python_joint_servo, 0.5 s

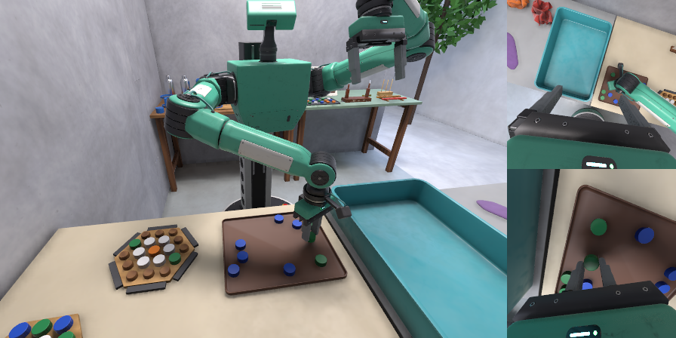R joints 93 22 -107 79 -84 75 37, 669 -94 827, 0 0 -100, 34 -94 0, 29. L joints 117 22 -81 87 93 -102 63, 621 60 1230, 39 1 -92, -4 -100 -3, 110. Torso joints 559. Base. Camera 1081 -391 1313, -83 26 -50, 30 95 -1
right.servo_j([1.621, 0.380, -1.867, 1.381, -1.474, 1.308, 0.639])
right.gripper.move(0.029)
left.servo_j([2.040, 0.379, -1.406, 1.513, 1.620, -1.773, 1.100])
left.gripper.move(0.110)
torso.move(0.559)
base.move(0.000, 0.000, 0.000)

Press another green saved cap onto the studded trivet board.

right.servo_j([1.694, 0.659, -1.911, 1.634, -1.488, 1.300, 0.702])
right.gripper.move(0.000)
left.servo_j([2.040, 0.378, -1.406, 1.511, 1.620, -1.774, 1.099])
